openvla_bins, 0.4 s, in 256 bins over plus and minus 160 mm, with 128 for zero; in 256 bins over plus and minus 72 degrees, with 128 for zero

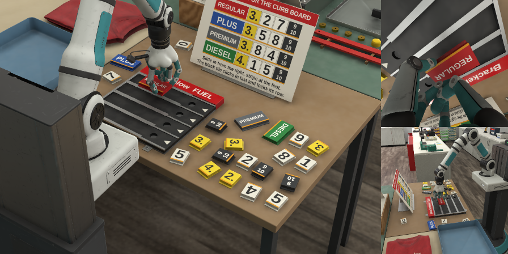R -91 -143 2075, 2 77 64, 58 -53 62, 50, tips 0 -39 149, -20 7 93, 16 25 148, -17 25 149, 13 4 121. Base. Camera 1280, 0 -78 -63

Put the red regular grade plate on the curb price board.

209 155 107 130 129 127 56 128 128 128 128 128 128 128 128 128 128 128 128 128 128 128 128 128 128
